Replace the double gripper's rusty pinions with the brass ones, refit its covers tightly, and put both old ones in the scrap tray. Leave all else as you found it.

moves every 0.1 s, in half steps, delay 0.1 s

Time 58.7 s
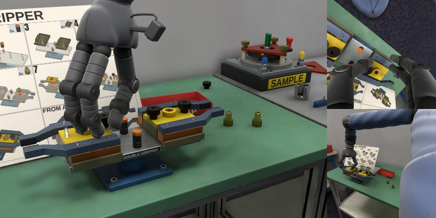C522 R476556389489597479453476415041t500468676i515532678m485532678e575458467

R494498532
R480500531t500498501
R469500518t500499501
R463500503
R465498489t500503500
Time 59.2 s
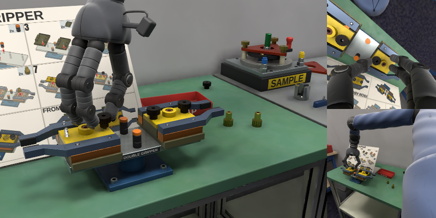C522 R472555396489597479452476415045t500464677i515532678m485532678e576458468

R470498477e474498480
R472496485t500506499
R475494499t500506499
R505494522t500503499
R542496539t500500499
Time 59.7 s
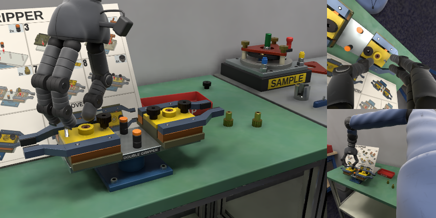C522 R465555396489597479453476415041t500468677i515532678m485532678e572458465

R557496527t500499500
R549498500500498500500
R525500487508470498500e495478485
R503502487515434495500t500499500e462452448
R493502490512434494500e457454443
